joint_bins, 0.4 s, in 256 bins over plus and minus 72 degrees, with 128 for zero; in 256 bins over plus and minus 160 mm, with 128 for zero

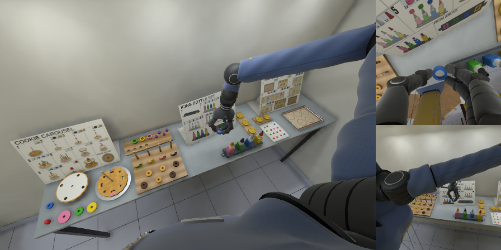R joints 103 56 -125 120 -64 -4 -101, 608 -341 189, -3 2 -100, -31 -95 -1, 25, tips 0 -23 177, 15 24 178, -15 25 178. Torso joints 874. Base. Head -15 50. Camera 139 -20 885, 61 -16 -77, -26 -97 0

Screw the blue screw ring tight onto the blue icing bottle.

134 146 121 126 125 128 70 17 128 128 128 128 128 128 128 128 128 129 128 128 128 128 128
